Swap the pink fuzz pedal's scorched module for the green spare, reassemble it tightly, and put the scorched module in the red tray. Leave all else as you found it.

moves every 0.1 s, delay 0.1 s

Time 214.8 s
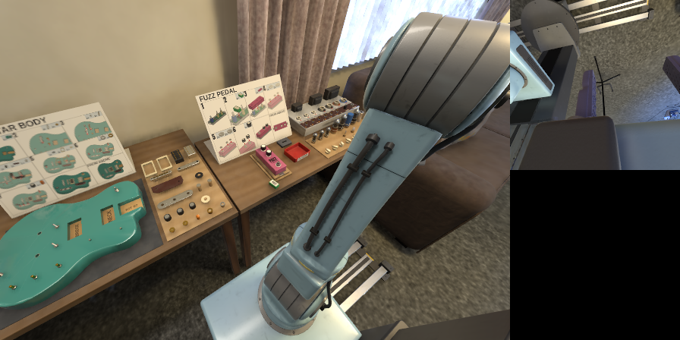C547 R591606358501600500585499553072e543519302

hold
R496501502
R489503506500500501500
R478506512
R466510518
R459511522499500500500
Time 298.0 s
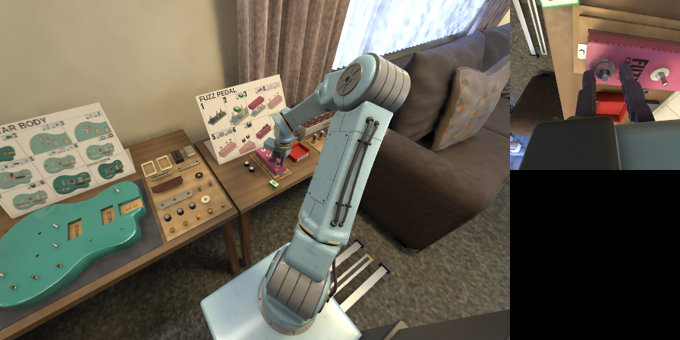C547 R527645397500600500422500562027e553540341

R499500496500537500500
R496499496500547500500
R494499498500552500500
R494500499500555499500e481495499
R494500500500555499500
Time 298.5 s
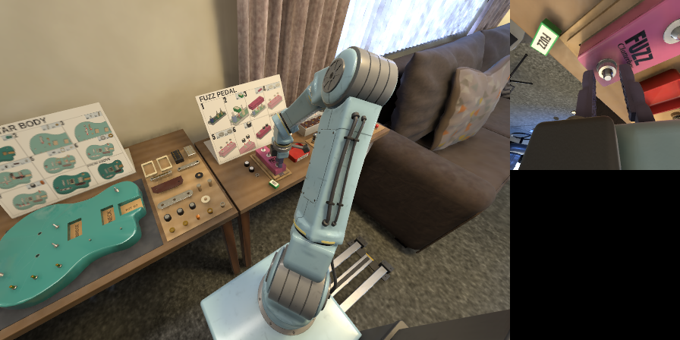C547 R526645395500600500492500600027e545537340

R494500502500556499500
R494500503500557499500
R495500504500557499500
R496500505500558499500
R497500506500558500500
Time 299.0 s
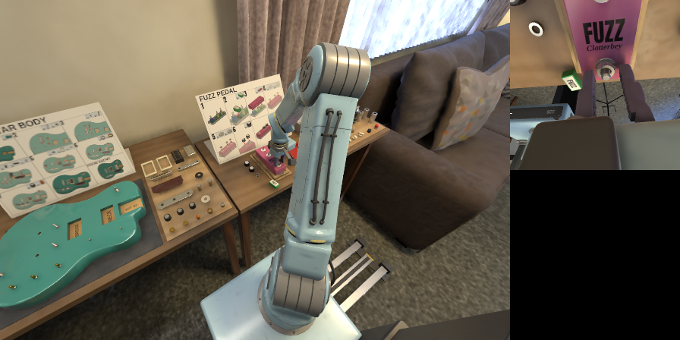C547 R523645397500600500584500554027e534535341

R499500506500559500500
R500500506499558499500
R501500507499559499500
R503500506500558500500
R504500505500558500500e486502503
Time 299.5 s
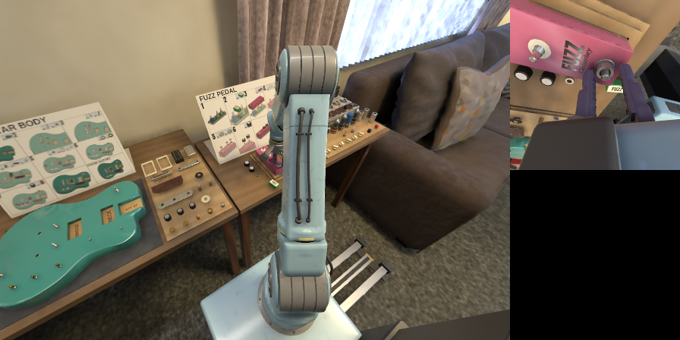C547 R523645400500600500585500447027e523536343

R505500504500557499500e486503503
R506501503499558499500
R506500501500558500500
R506500500500558500500
R506500498500558500500
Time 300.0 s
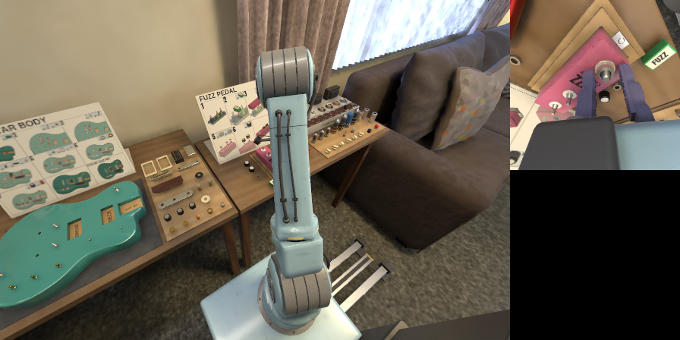C547 R526645401500600500490500401027e513537344

R505500497500552499500
R502500496499540499500
R500500496500527500473
R500501498500512500500
R500500499
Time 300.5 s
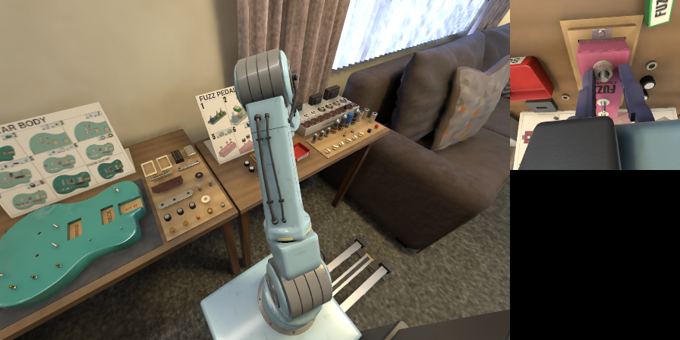C547 R527645400500600500424500435024e504539344

hold
hold
hold
hold
hold
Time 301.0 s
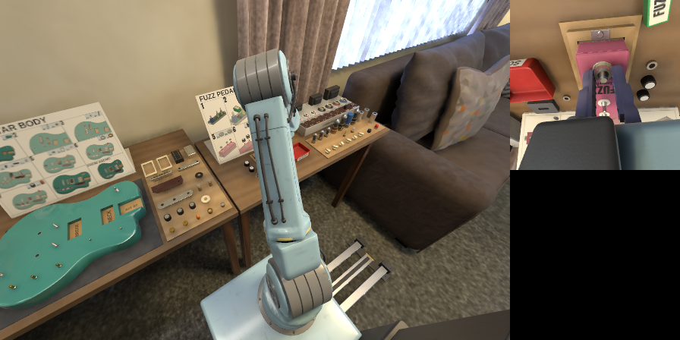C547 R527645400500600500424500435018e504539344

R499500501500487500500
R498500502500473501500
R497500502500459501500
R496500502500448501500
R495500501500443501500
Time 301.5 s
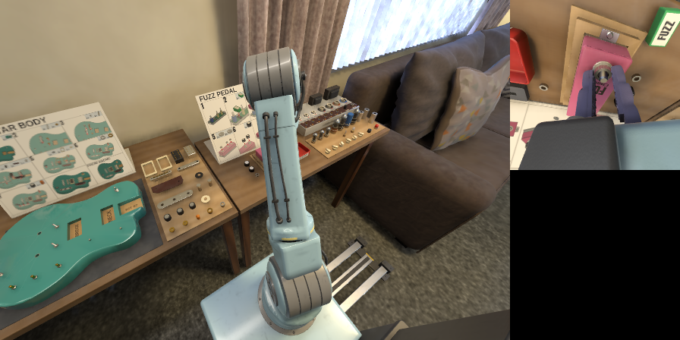C547 R527645400500600500463500407018e508538344

R495500499500442501500
R495500498500443501500e522496498
R495500497500442501500e522496498
R496500495500442501500e520497497
R497500494500441501500e520497497
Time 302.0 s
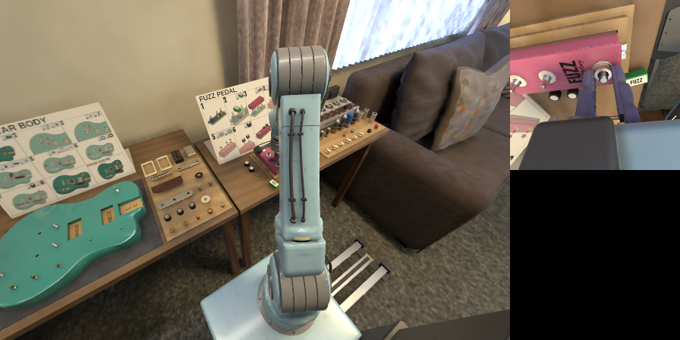C547 R524645400500600500566500425018e519536343

R498500494500441501500e520498497
R499500493500441500500e520498497
R501500493500442500500
R502500493499441501500
R503500493499441501500
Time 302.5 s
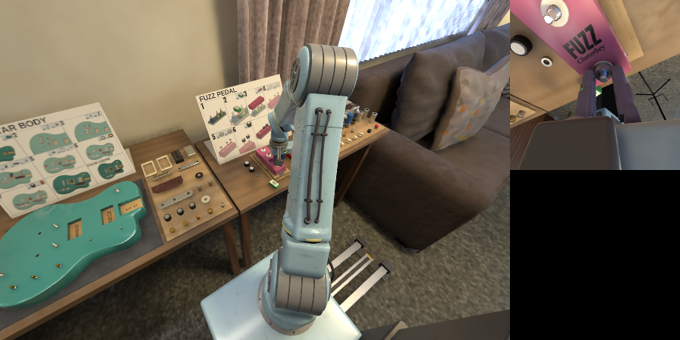C547 R523645398500600501596500528018e530535342

R504500494500442501500
R505500495500442500500
R506500496499443500500
R507500497499443500500
R507500498500445500500
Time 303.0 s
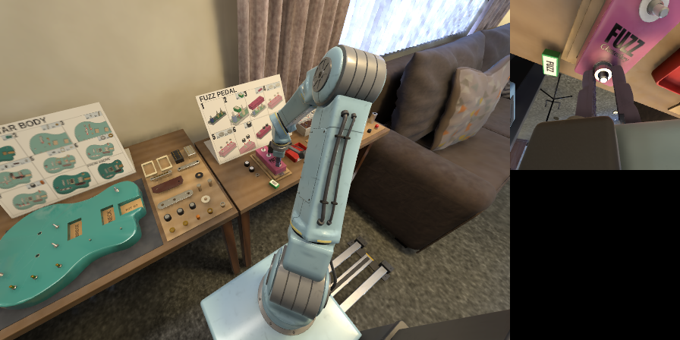C547 R525645396500600500516500599018e541536341

R507500500500446500500
R506500501499445500500
R505499501500454501500
R504498501500466501500
R503497501500480500500
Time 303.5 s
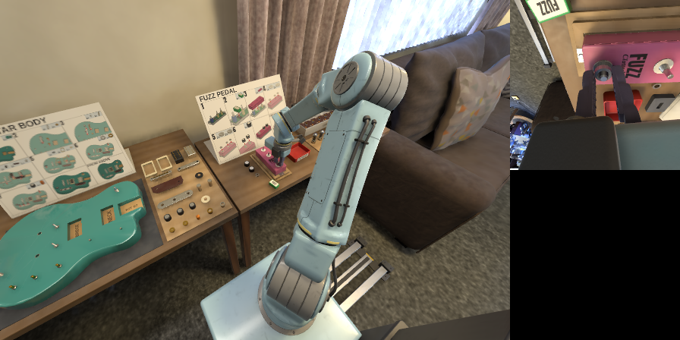C547 R527645397500600500428499570018e551539341

R502497500
R501498500500499500500
hold
hold
R500493500
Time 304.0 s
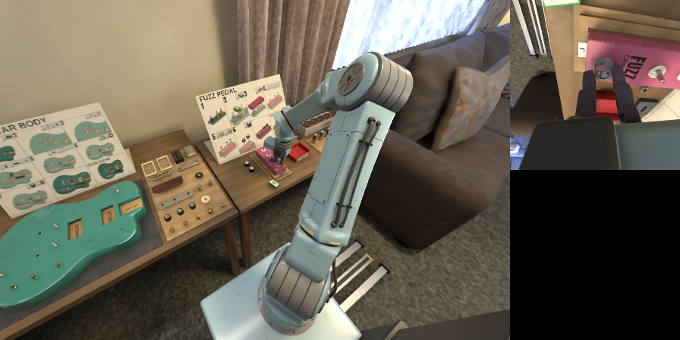C547 R527644397500600500421500561018e553540340

R501486500
R502483500500506500500
R504486502499513500500e499495493
R508495504499527500500e498499499
R511504506500540499500e495501504
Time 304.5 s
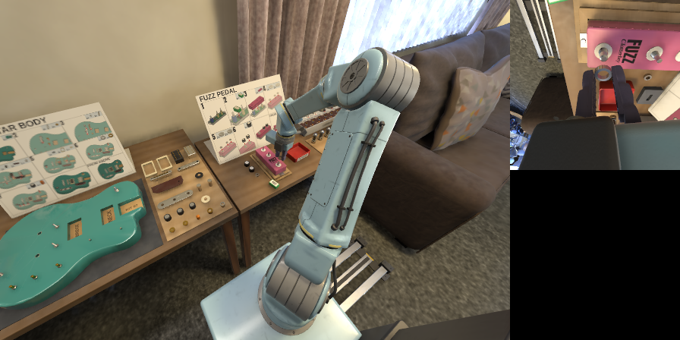C547 R529637397500600500431500572018e552537337

R512511508500547499500e493503507
R513514508500549500500
R514516507500550500500
R515518508500551499500
R514520508500550499500
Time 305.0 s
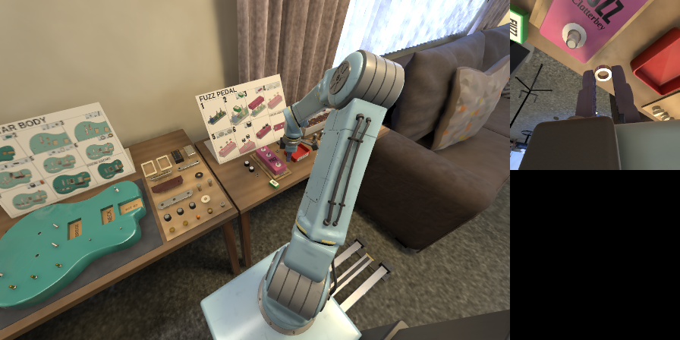C547 R536644401499600500516500599018e549539341

R514522508500550499500
R513523507500545499500
R510523506500537499500
R506519503500523500500
R502513501500508500500
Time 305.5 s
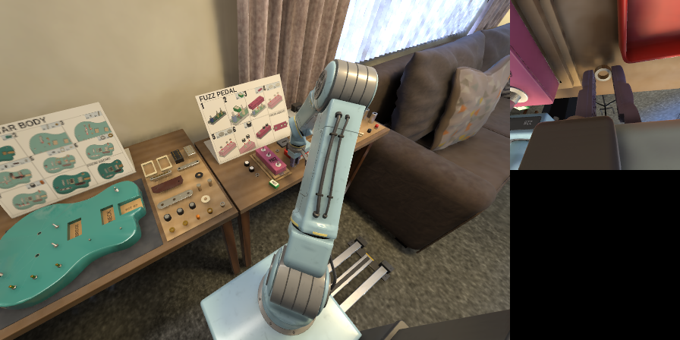C547 R543656405500600500583500556018e545544349

hold
R500502499
hold
hold
R500500500500500500500
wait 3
R500500500500500500510
R500500500500500500509
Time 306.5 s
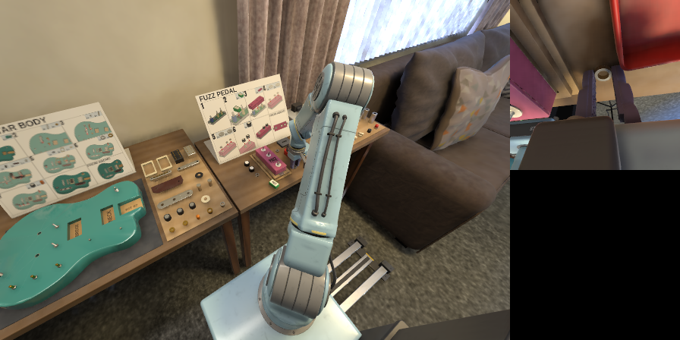C547 R543658405500600500585500553018e545546351

hold
hold
R500498500
R499493499
R498487498
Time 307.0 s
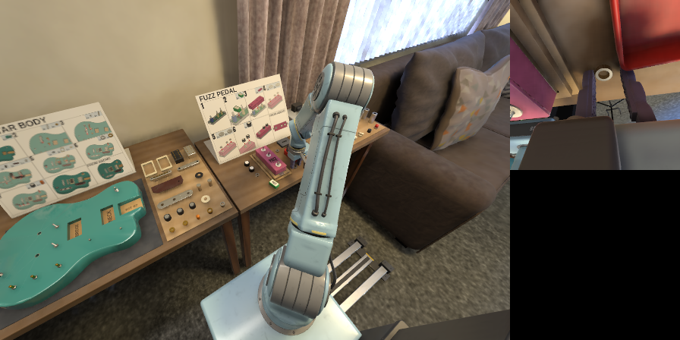C547 R543658405500600500585500553027e545546351

R498480499
R493476500500500500539
R480475500
R466476501
R459480501
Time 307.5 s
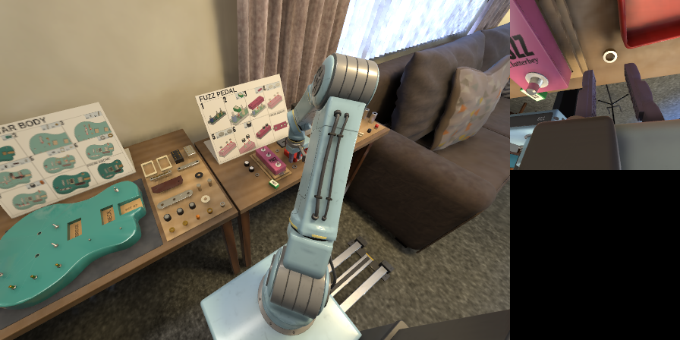C547 R539647405500600501585500553037e541540345

R456485501
R454489501
R460497501
R472507501
R485516501
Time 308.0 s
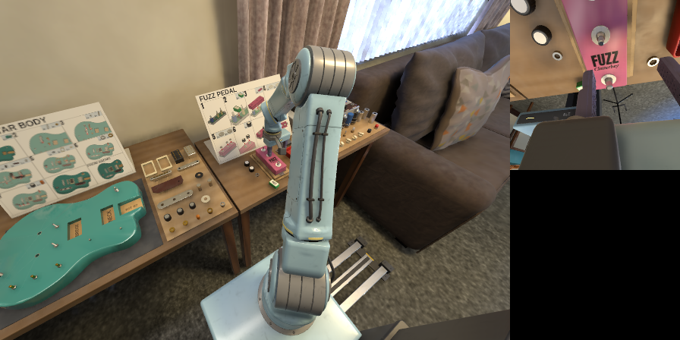C547 R515640406500600501585500553066e529537344

R494522500
R499522500
R500518500
R500512500
R502506500
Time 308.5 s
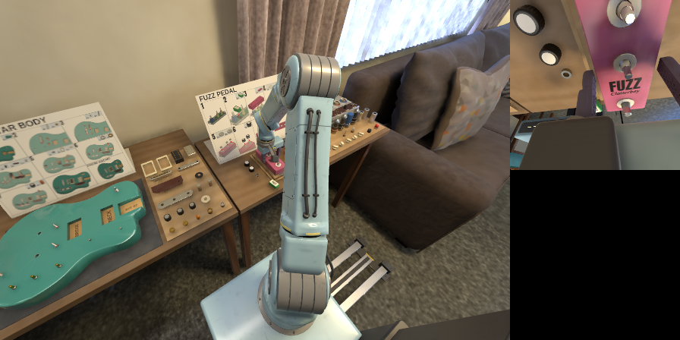C547 R511650406500600500585500553066e526542350

R503501501
hold
hold
R500500500500500500482
hold
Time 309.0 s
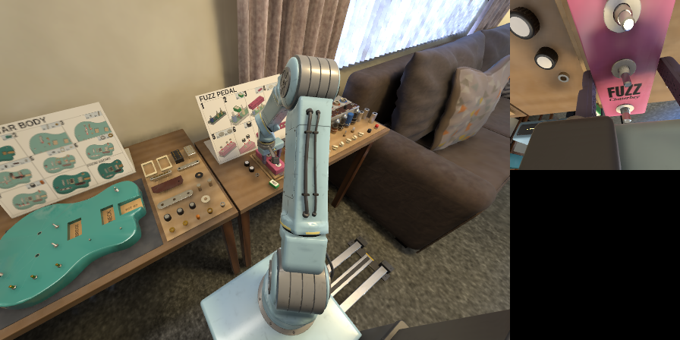C547 R512651406500600500585500553066e527542351

hold
hold
hold
hold
hold
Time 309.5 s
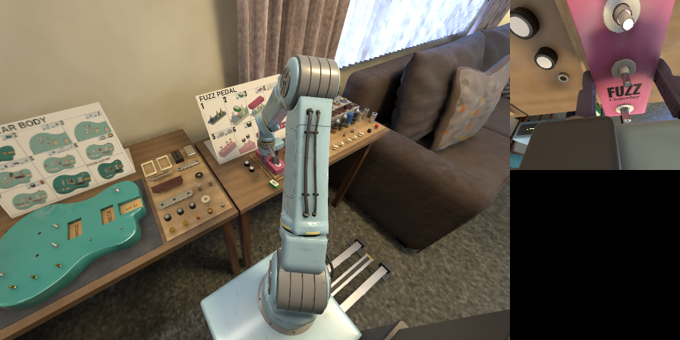C547 R512652406500600500585500553057e527542351

hold
R500496500
R500491500
R500484500
R500479501
R500475501
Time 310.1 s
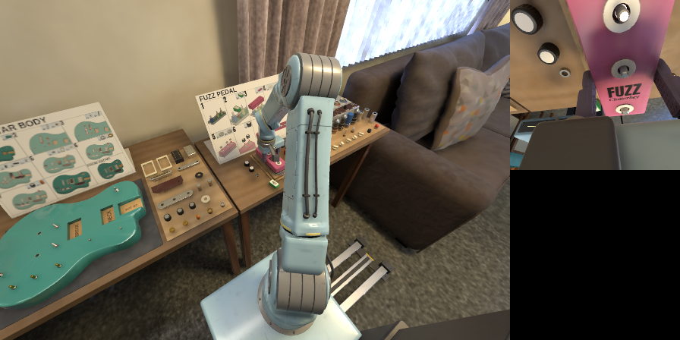C547 R512648406500600500585500553057e527540348

R500473500
R500473500
R498477499
R490486494
R480498487
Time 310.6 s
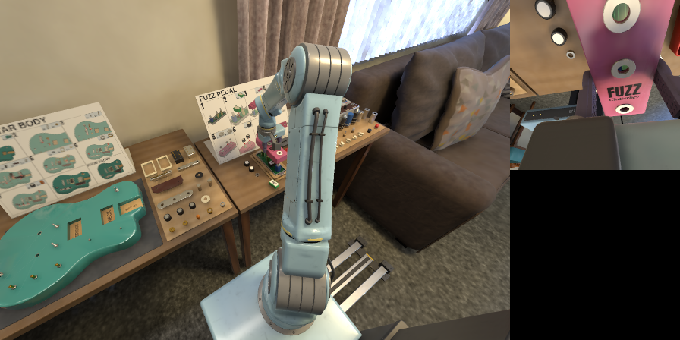C547 R512634406500600500585500553057e527535341

R471508481
R465516478
R463521476e483502503
R463524476e482504505
R465525477
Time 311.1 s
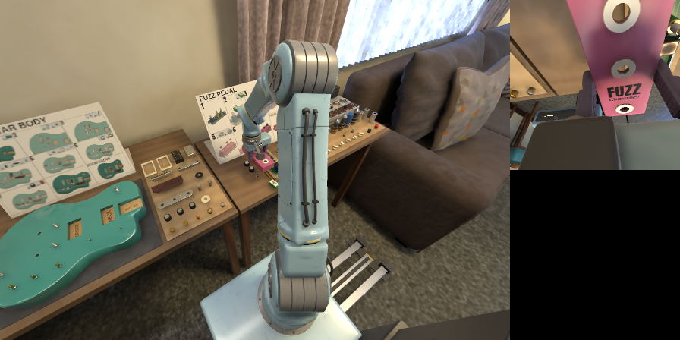C547 R496639396500600500585500553057e519534340

R466527478
R472526482
R479525487
R490518493500500499500
R497511498
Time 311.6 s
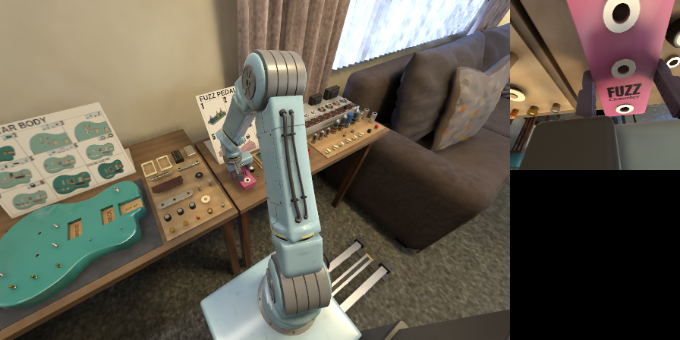C547 R479654386499600500585500553057e507538344

R500505500
hold
hold
hold
R500501500
R500502500
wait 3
R500500500
hold
hold
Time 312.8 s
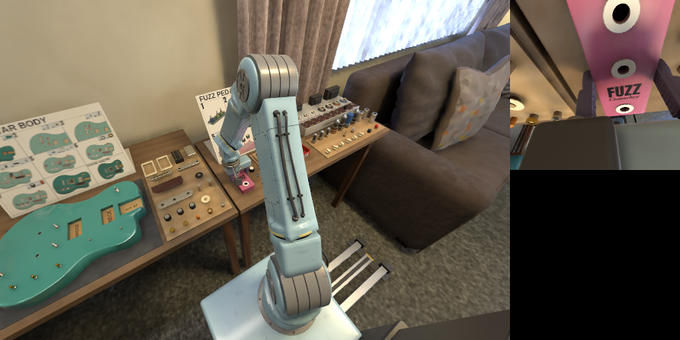C547 R478657385500600500585500553057e505540346

hold
R500500500500500500510
R500500500500500500508
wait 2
R500498500
R499493499
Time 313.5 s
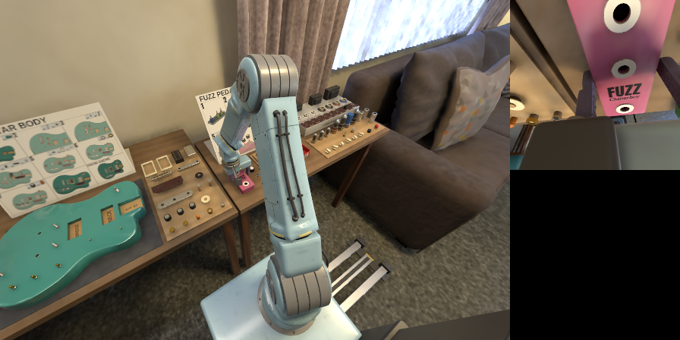C547 R478657385500600500585500553066e505540346

R499487499
R500481500
R507477504
R521480510
R534484516499500500481
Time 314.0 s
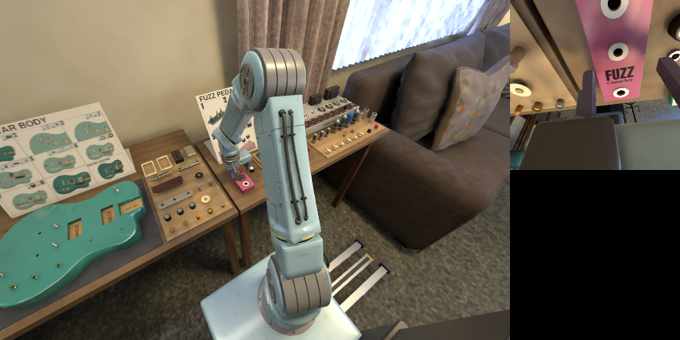C547 R479649386500600500585500553066e508536341

R541489520
R544492522
R545495522
R546499522
R542504520
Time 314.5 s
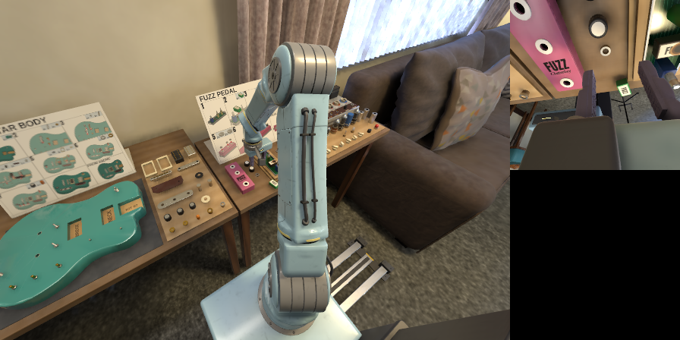C547 R501643396500600500585500553047e521535341

R534509516
R520516509501500501500
R507521504
R501518501
R500513500
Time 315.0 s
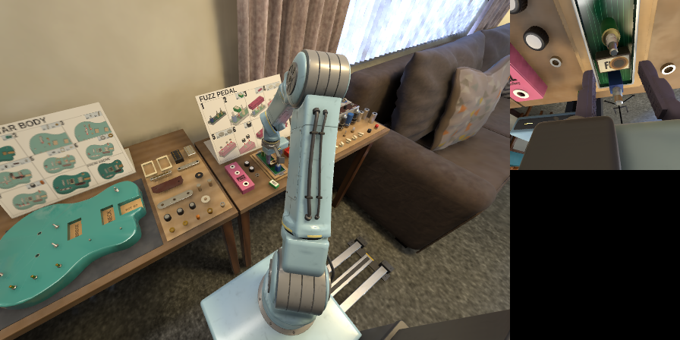C547 R516649403499600500585500553047e529540347

R501505501
R502501502
R502500501
hold
R501500500500500499482
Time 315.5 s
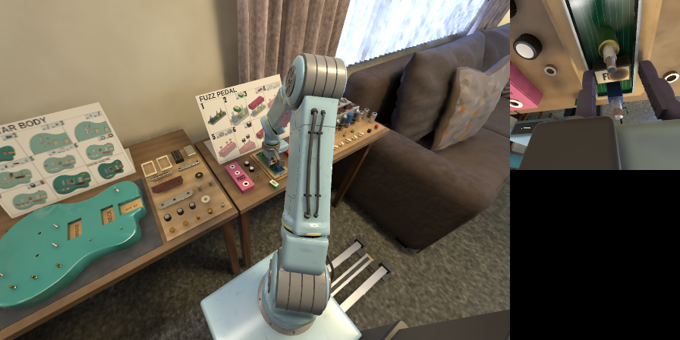C547 R517652403499600500585500553047e529541349

hold
R500500500500500500500
hold
hold
R500500500
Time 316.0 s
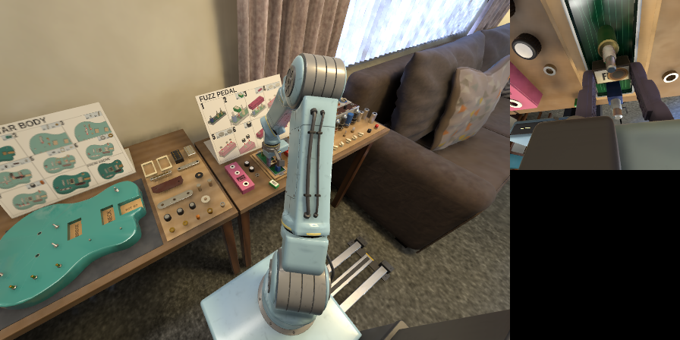C547 R517652403500600500585500553037e529541349

hold
hold
R500496500
R500491500
R501483501
R505479504
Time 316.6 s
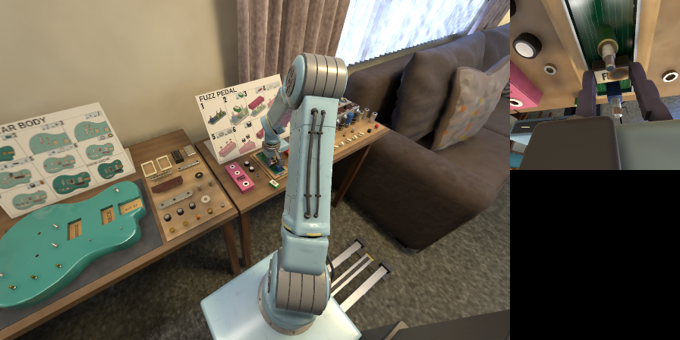C547 R517651403500600500585500553037e529541348

R517486513500499500500
R529492522500498500500
R537498528
R540502531500498500500e526519516
R541506531e526522517
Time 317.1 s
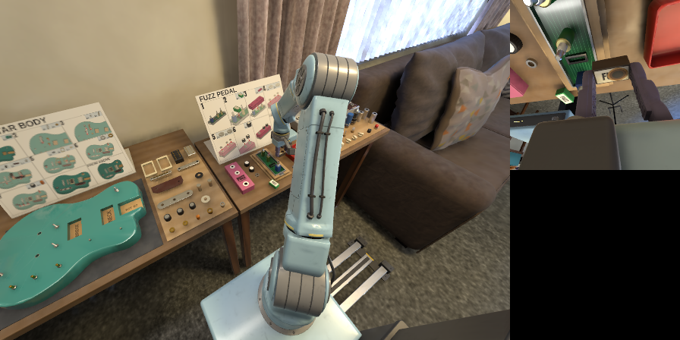C547 R528644412500600500584500555037e535542349

R539506528500498500500
R527505521
R518503513
R508502506
hold
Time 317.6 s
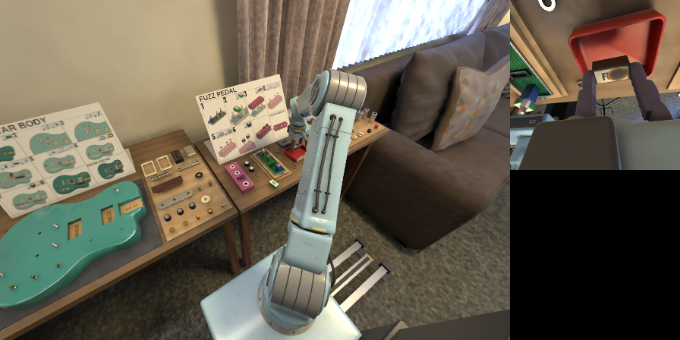C547 R546647425500600500582500557037e545552356

hold
hold
R500504500
R500510500
R500515500
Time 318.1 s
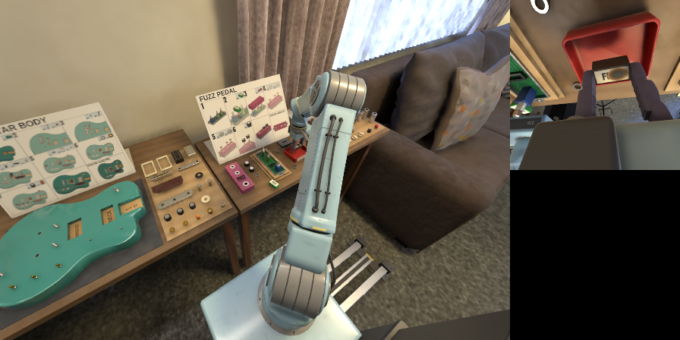C547 R547648425500600500582500557037e545552357

R500518500
R500514500
R500509500
hold
hold
